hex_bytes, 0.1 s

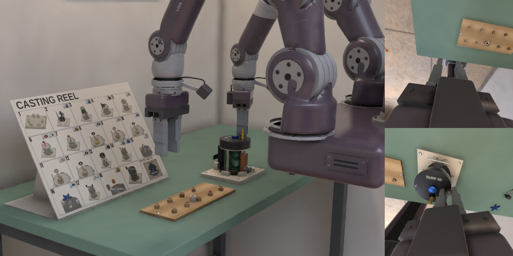R 151 371 1702, 0 100 -1, 19 1 98, 17. L -51 315 1256, 0 100 0, 59 0 81, 32. Base. Camera 1348, 0 21 98, 100 -1 0

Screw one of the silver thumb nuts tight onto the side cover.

7F47F9801803805A8AE21800800800800800800A97800800800
